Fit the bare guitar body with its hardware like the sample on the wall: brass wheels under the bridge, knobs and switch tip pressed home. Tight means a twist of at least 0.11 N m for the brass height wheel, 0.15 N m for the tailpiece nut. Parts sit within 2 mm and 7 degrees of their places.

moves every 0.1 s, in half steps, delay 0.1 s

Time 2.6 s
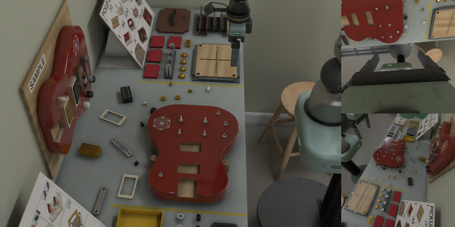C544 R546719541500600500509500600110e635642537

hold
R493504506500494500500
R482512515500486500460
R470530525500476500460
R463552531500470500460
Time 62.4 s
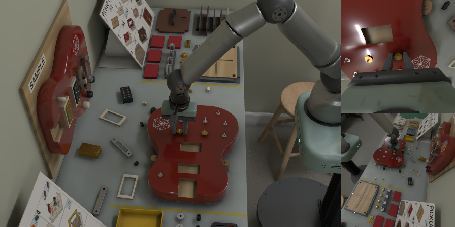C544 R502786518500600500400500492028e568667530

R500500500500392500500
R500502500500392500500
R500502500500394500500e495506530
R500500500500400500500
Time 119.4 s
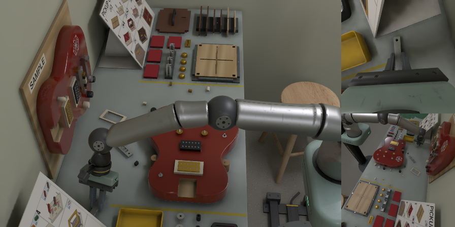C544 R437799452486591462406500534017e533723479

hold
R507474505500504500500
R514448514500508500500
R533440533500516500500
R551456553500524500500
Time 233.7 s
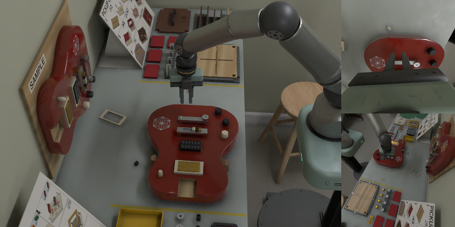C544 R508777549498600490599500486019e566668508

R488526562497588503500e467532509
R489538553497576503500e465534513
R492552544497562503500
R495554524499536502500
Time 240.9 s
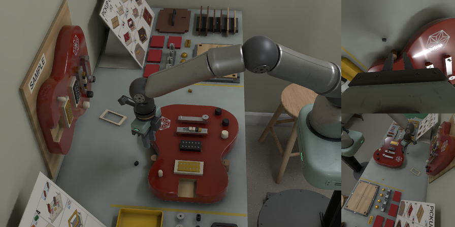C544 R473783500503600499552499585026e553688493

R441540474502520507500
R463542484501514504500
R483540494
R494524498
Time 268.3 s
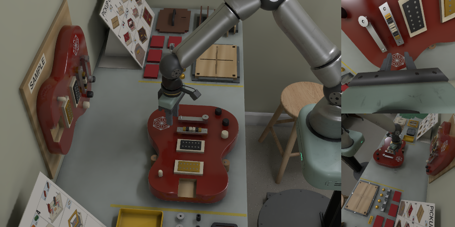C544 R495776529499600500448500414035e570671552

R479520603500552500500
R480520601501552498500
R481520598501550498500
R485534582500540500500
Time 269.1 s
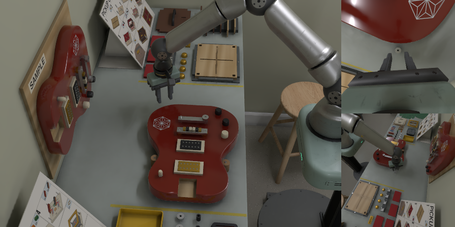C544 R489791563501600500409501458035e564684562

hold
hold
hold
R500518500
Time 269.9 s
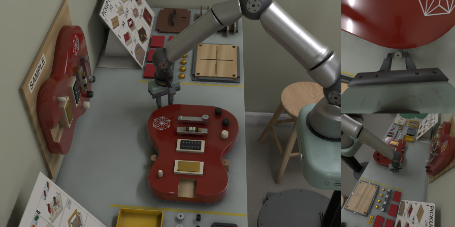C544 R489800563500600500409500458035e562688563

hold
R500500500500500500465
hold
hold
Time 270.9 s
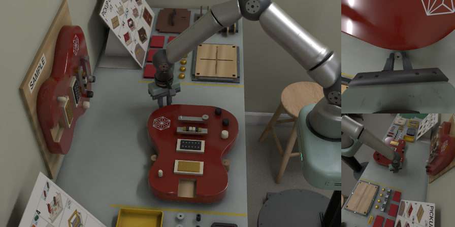C544 R489797563499600500409500458022e564685563

R511430483501482498500
R516432468501468498500
R522440451500452500500
R532456437498436499500
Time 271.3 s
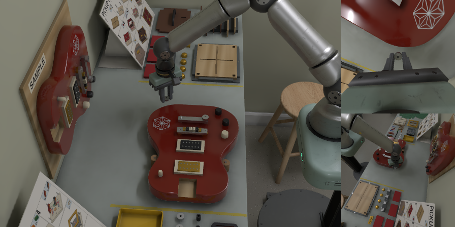C544 R492782557500600501419500441022e571676560

R538470426498426499500
R539480423500422500500
R536486424500424500500
R531504439498440499500
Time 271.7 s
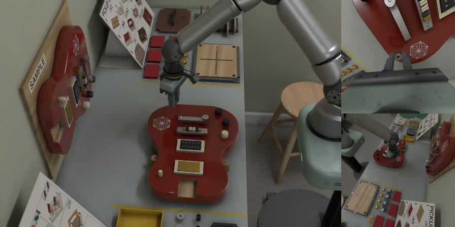C544 R500775541499600501464500407022e576670558

R519518460498460499500
R509514482500480500500
R502504494
hold
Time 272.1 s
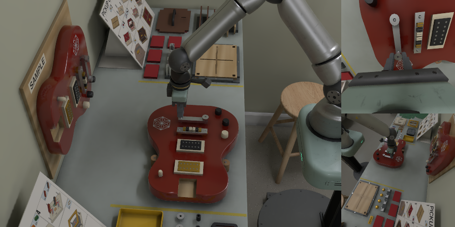C544 R504778533499600500490500401022e576670558

hold
R500508500
R500514500
R500512500
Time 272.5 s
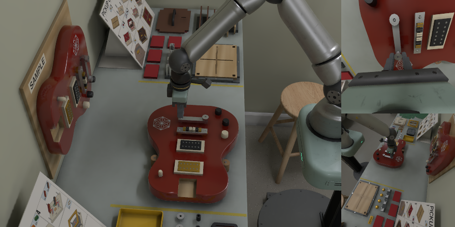C544 R504779533499600500489500401022e575670558

R500508500
R500510500
R500510500
R500506500
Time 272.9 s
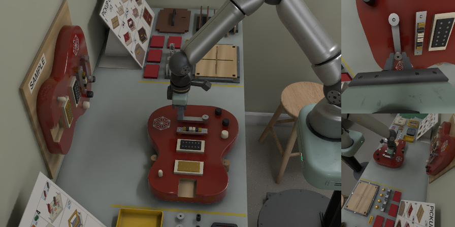C544 R504781533499600500489500401022e574671558

hold
hold
R500504500500546500500
R500504500500592500500
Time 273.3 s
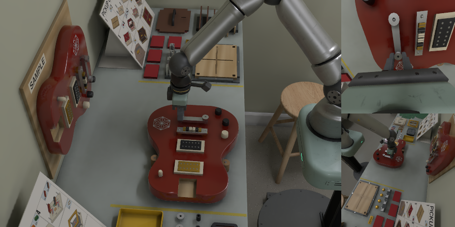C544 R504781533499600500475500403021e574670557

R500502500501608498500
R500502500500610500500
R501502498500608500500
R501502498500608500500
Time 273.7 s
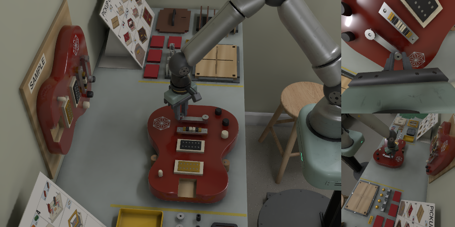C544 R504781533500600500412500453021e573667548

R500502500500608500500
R500502500500608500500
R500502500500610500500
R500502500500610500500
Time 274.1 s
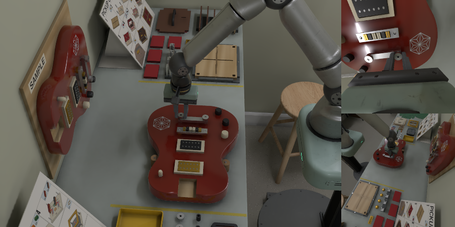C544 R504781533500600500406500534020e573664540

R498502499500608500500
R498502499500608500500
R498502499500608500500
R498502499500608500500
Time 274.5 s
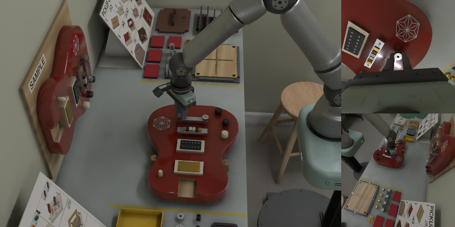C544 R504781533500600500462500593020e572663532

R498502499500608500500
R498502499500608500500
R498502499500608500500
R498502499500608500500
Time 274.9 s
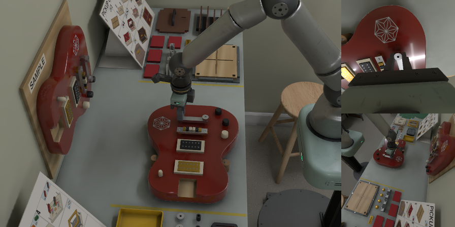C544 R504781533500600500543500590020e571663524

R498502499500608500500
R498500499500608500500
R500500500500608500500e495504473
R500500500500608500500
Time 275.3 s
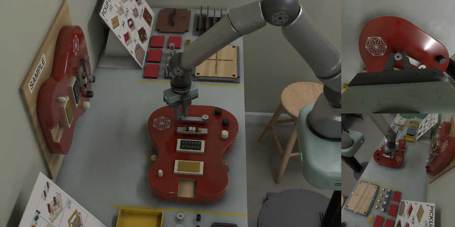C544 R504781533500600500596500529020e570663517

R500500500500608500500
R500500500500608500500
R500500500500608500500
R500500500501608498500
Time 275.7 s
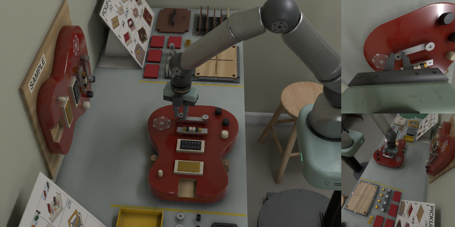C544 R504781533499600500586500448020e569665509

R500500500501608498500
R500500500500608500500
R500500500500606500500
R500500500500606500500
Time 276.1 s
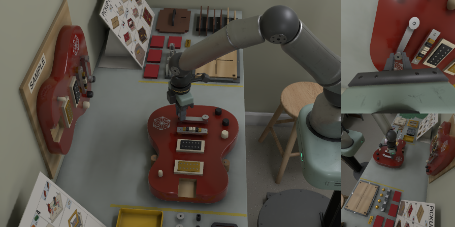C544 R504782533500600500519500402020e568668501

R500500500502608501500
R500500500500602500500e490530441
R500500500500562500500
hold
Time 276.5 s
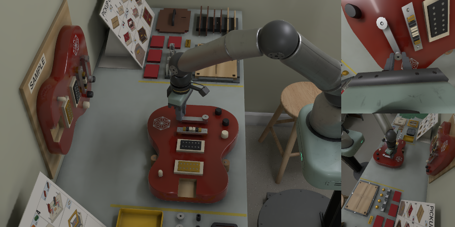C544 R504782533500600500453500412020e566672491

R498500499500502500500
hold
R498500499500500500510
R498500499500500500508
R500500500
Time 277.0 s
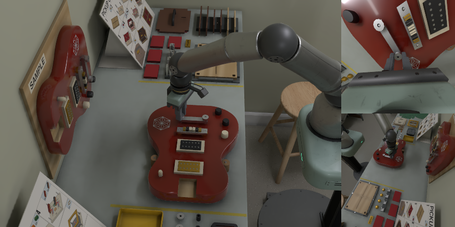C544 R504782533500600500451500413030e566673491

hold
R500500500500492500500
R500500500500452500500
R500500500500412500500
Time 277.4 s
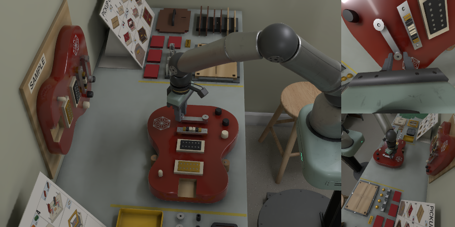C544 R504782533500600500458500409028e566672493

R501500503500396500500
R500500500500392500500
R500500500500392500500
R500500500500392500500
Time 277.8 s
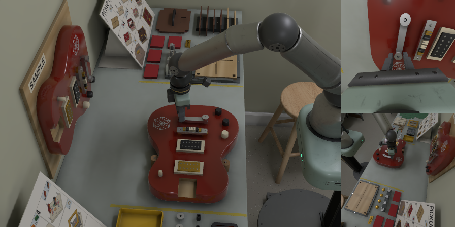C544 R504782533500600500536500407028e568668501

R500500500500392500500
R500498500500392500500
R500500500500392500500
R502500501498392499500
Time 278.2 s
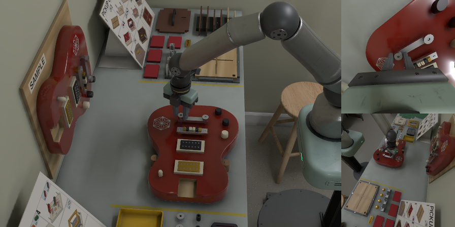C544 R504781533500600501594501465028e569665509

R500500500498392499500
R500500500500394500500
R500500500500392500500
R500500500500392500500
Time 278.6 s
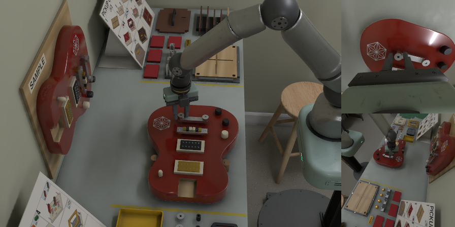C544 R504782533500600500589500545028e570663517

R500500500500392500500
R500500500500392500500
R500500500500394500500
R500500500501394498500
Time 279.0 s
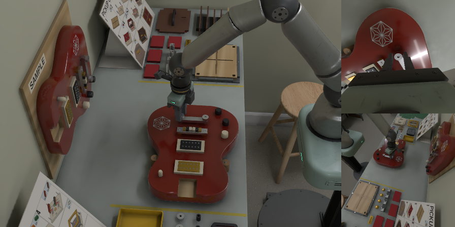C544 R504781533499600500526500597028e571663525

R500500500501392498500
R500502500498392499500
R500502500498392499500
R500500500500392500500
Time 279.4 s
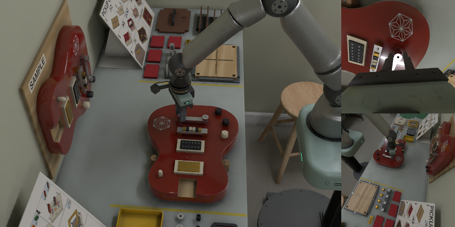C544 R504782533500600500446500584028e572664533

R500498500500392500500
R502500501500392500500
R500500500500392500500
R500500500500392500500
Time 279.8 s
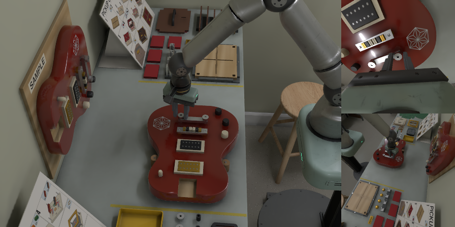C544 R504782533500600500401500516028e573665540

R500500500498392499500
R500502500498394499500
R500500500500394500500
R500500500500392500500
